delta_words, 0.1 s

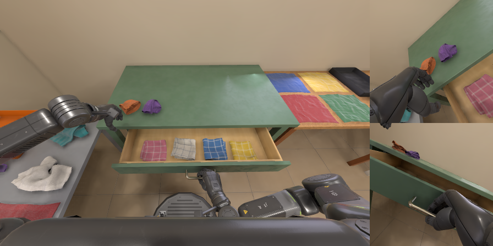R 73 652 165, -31 87 38, -2 -41 91, 2, tips 15 38 125, 21 54 126, 4 55 125, -13 54 122, -28 56 109. L -301 458 345, 0 100 1, 0 1 -100, 46, tips 15 -16 124, 21 -78 126, 4 -77 125, -12 -78 122, -28 -80 109. Base. Head 0 52. Camera 1417, 0 80 60, 100 0 0

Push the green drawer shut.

R away 1 tipaway 0 close 2t501509497i500497498m500499499r500496500l500495500 L right 0 close 1t500500500i500500500m500500500r500500500l500500500 B500500500
